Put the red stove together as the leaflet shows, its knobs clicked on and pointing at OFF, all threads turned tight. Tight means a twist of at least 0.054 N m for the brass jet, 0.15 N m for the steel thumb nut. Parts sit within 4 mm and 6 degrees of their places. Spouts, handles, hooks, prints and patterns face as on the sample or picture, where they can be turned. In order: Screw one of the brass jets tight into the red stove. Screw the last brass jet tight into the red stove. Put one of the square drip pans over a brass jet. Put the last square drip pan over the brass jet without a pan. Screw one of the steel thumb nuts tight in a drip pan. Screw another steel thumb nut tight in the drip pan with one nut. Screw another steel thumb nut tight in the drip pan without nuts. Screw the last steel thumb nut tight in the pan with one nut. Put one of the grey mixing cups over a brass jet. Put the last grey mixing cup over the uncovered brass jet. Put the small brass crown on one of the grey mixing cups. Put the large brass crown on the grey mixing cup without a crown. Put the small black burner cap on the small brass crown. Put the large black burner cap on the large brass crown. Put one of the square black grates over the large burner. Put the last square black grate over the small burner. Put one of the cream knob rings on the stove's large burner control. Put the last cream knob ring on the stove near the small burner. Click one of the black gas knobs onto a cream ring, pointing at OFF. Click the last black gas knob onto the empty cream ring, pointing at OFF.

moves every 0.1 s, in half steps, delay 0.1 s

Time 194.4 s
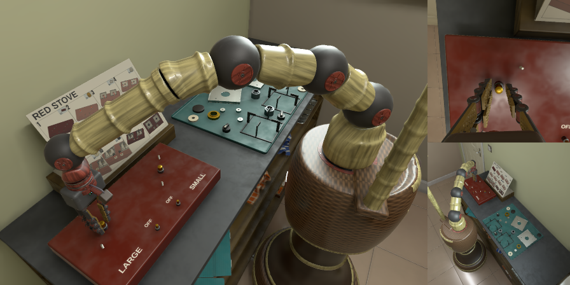C543 R415679360499600500534501594028e511570388

R504494502500384500500
R503496501500384500500
R503496501500384500500
R503496501500384500500
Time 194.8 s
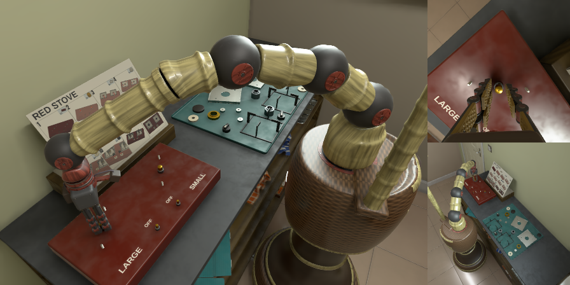C543 R415679361499600499452500588028e511570389

R504496502500384500500
R504496502500382500500
R504496502500382500500
R503496501500384500500
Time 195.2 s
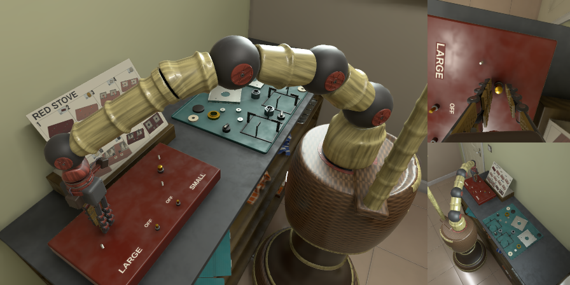C543 R415679361499600499402500521028e511570389

R503496501500384500500
R503496501500384500500
R505496501500384500494
R505496501500384500500
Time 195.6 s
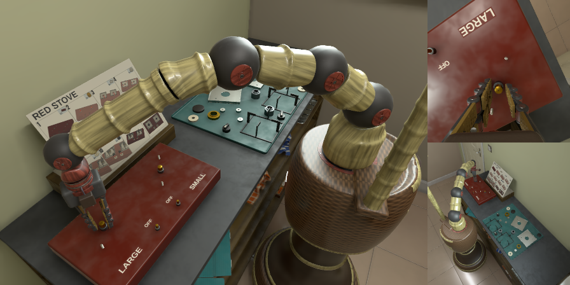C543 R415679361500600500419500441028e511571388

R503494501498384501500
R503494501498384501500
R504496502500390500477
R504496502500430500500
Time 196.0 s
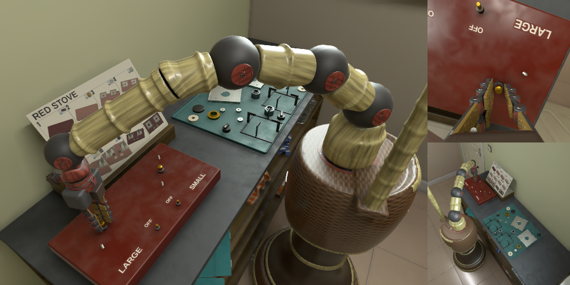C543 R415679361500600499490499400021e511570389

R503496501500474500500
hold
hold
hold
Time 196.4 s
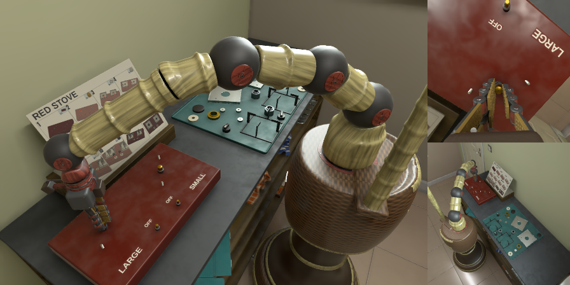C543 R415679360500600500511500401014e511571388

hold
hold
R504494502500508500500
R504494502500546500500
